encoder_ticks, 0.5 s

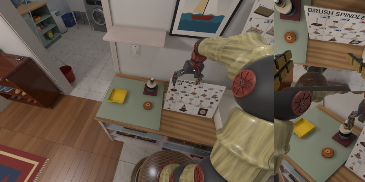R joints 11 3 21 94 0 60 -11, 559 -104 1195, 4 0 -100, -1 -100 0, 132. Torso joints 285. Camera 51 192 1769, 60 2 -80, 4 -100 0
2176,2079,2283,3118,2050,2732,1928,132,285

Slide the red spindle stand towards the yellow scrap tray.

2083,2091,2345,3158,2045,2552,2044,132,285
